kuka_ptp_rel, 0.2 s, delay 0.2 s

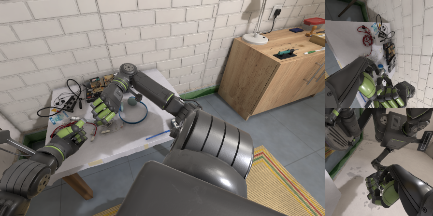R joints 14 48 9 86 130 -103 -137, 402 -303 181, 51 77 -39, -74 62 27, 16, tips 17 25 106, 17 69 108, 6 43 74, -10 40 66, -21 39 60. L joints 54 -1 -74 89 38 -37 147, 422 -295 189, -13 -99 5, -68 13 72, 2, tips 18 -34 106, 20 -56 108, 6 -45 62, -10 -43 56, -22 -42 51. Torso joints 9. Camera 53 -76 584, 28 -65 -70, -92 -40 0

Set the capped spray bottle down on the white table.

R: PTP_REL {A1 0.40, A2 -0.16, A3 -0.31, A4 -0.26, A5 -0.19, A6 0.04, A7 -0.03}
R: GRIP(16.5)
L: GRIP(0.0)
